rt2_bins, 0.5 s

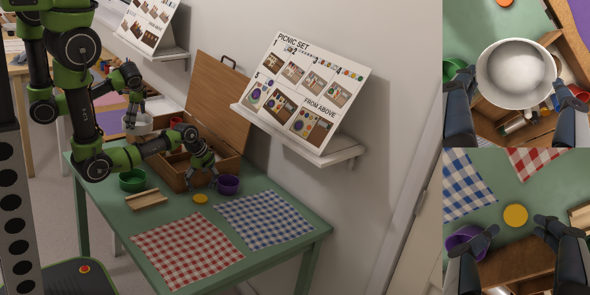R 522 -210 71, 0 0 -100, -94 34 0, 56, tips 0 -36 145, 12 36 147, -12 36 147. L 441 209 176, -1 0 -100, 71 71 -1, 125, tips 0 71 146, 12 -70 147, -12 -71 147. Base. Camera -219 -1369 1027, 50 71 -49, 84 -53 9

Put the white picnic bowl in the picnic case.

0 128 128 128 128 128 128 142 128 128 128 128 128 128 128 128 128 189 154 110 128 128 128 32 128 128 128 128 128 128 128 128 128 128 128 128
